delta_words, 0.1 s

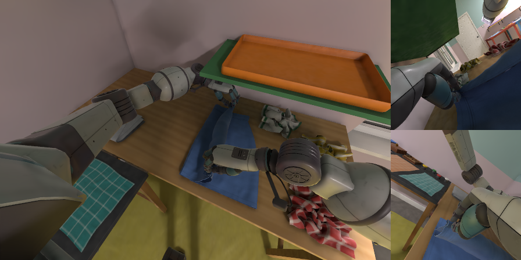R 62 480 209, -29 95 13, -86 -32 41, 0, tips 21 53 151, 31 69 154, 7 68 153. L 198 548 612, 49 85 -21, -78 53 32, 0, tips 22 -52 151, 31 -71 154, 6 -68 153. Base. Head 26 52. Camera 632, 0 78 62, 100 0 0

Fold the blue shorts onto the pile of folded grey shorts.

R right 24 down 15 near 11 tipleft 1t504522490i498484493m500495498 L right 14 down 9 near 7 tipaway 0t503477490i498519492m500506497 B500500500
